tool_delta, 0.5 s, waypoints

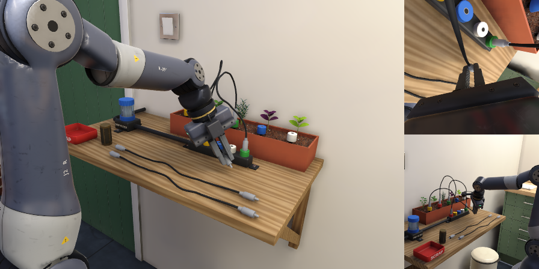R 70 313 642, 46 89 3, 84 -44 31, 12. Base. Camera 1210, 1 37 93, 100 -4 0

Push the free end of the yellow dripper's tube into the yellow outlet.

R551498456512547551488 B500500500
